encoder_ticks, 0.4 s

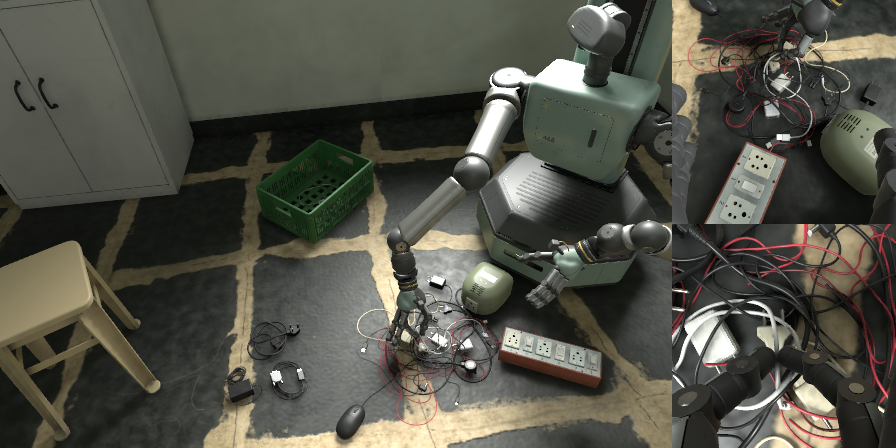R joints 79 -18 126 53 57 -21 -109, 684 -123 64, 31 48 -82, 89 -44 8, 0, tips 0 -15 145, 23 89 140, 0 3 146, -23 89 140. L joints 20 44 -17 134 -72 -28 171, 486 102 307, 50 -58 -64, -77 -64 -1, 126, tips 0 76 145, 23 -74 147, 0 -74 147, -23 -74 147. Torso joints 69. Camera 1421 383 1405, -48 -54 -69, -68 73 -9
2942,1847,3485,2653,2696,1804,804,0,0,-15,145,23,89,140,0,3,146,-23,89,140,2271,2550,1856,3572,1229,1729,3991,126,0,76,145,23,-74,147,0,-74,147,-23,-74,147,69

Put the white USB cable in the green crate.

2967,1814,3474,2716,2702,1786,787,0,0,-7,142,23,89,140,0,-9,140,-23,89,140,2271,2550,1856,3572,1229,1729,3991,126,0,76,145,23,-74,147,0,-74,147,-23,-74,147,69
